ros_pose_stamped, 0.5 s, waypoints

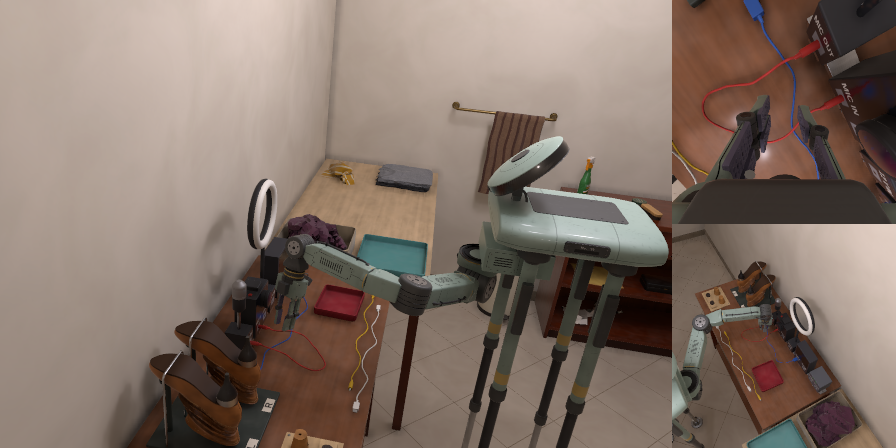R 798 230 899, 12 20 -97, 86 -51 0, 34. Base. Camera 466 1672 1921, 12 -90 -42, -98 -17 8
pose: {position: {x: 0.7978, y: 0.2303, z: 0.8993}, orientation: {x: -0.862, y: -0.493, z: -0.102, w: 0.060}}
gripper: {position: 0.0340}
base: {forward: 0.0000, left: 0.0000, turn_left: 0.000}

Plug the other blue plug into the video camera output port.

pose: {position: {x: 0.8345, y: 0.3689, z: 0.8762}, orientation: {x: -0.707, y: -0.695, z: -0.095, w: 0.096}}
base: {forward: 0.0002, left: 0.0000, turn_left: 0.000}
